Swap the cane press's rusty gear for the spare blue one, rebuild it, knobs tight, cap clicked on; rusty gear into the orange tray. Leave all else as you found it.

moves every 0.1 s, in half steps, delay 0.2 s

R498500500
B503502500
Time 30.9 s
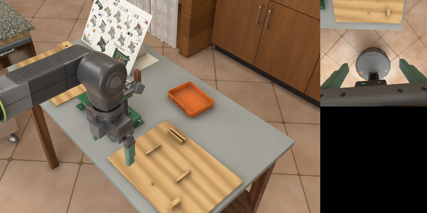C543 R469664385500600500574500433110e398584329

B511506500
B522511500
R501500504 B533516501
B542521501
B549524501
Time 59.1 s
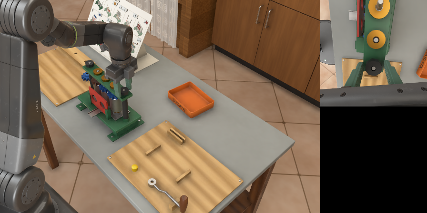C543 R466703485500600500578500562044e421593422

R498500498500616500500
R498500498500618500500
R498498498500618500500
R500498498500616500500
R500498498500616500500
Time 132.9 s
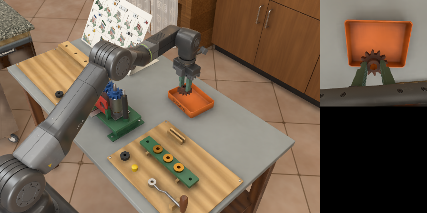C543 R528731523500600500566500425027e462652460

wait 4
R498496498
hold
hold
R498520498
R498544498
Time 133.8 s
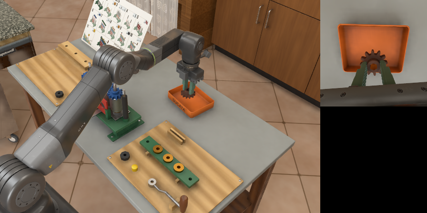C543 R529733522500600500566500425027e463654460

R498552498
R498546498
R499532496
R498516498500500500515
R498504498
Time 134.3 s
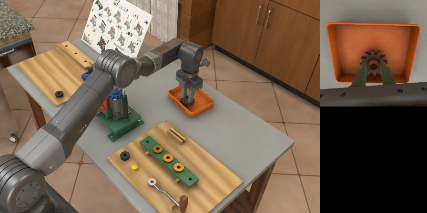C543 R529745522500600500566500425027e464659462

hold
hold
hold
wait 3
R498480498
R498462498
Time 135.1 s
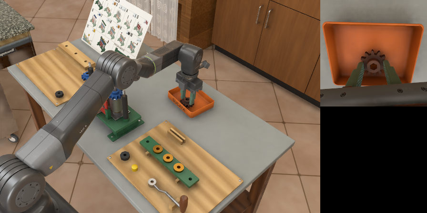C543 R529746522500600500566500425042e464660462

R496450499
R489448504
R461452513
R428462526500502500514
R402470535500504500500
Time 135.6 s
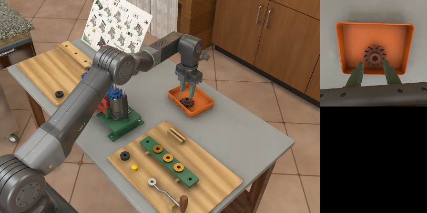C543 R527735523500600500566500425042e462654461

R389478539500504500500
R385484540500506500500
R385488540500506500500
R385492542500506500500
R385494542500506500500
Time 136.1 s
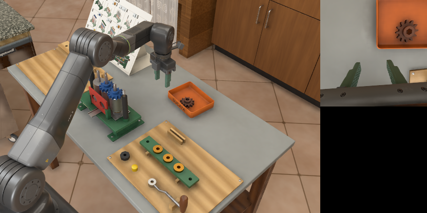C543 R499729533500600500563500422056e447640463

R385496540
R385496540502504502500
R385496542502506502500
R385498542500506500500
R385502540500506500500
